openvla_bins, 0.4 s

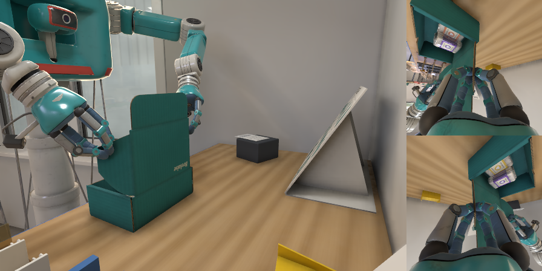R -176 26 436, 61 70 37, 33 -65 68, 2, tips 0 -7 123, 8 0 123, 0 8 123, -7 0 123. L -39 -18 638, 2 88 -47, 65 34 68, 1, tips 0 7 124, 8 0 123, 0 -8 123, -7 0 123. Base. Camera 1057, -2 -98 -20

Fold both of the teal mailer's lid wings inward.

125 126 145 143 192 128 0 128 128 128 128 128 128 128 128 128 129 128 127 112 130 126 109 65 125 0 128 128 128 128 128 128 128 128 128 128 128 128 128 128 128
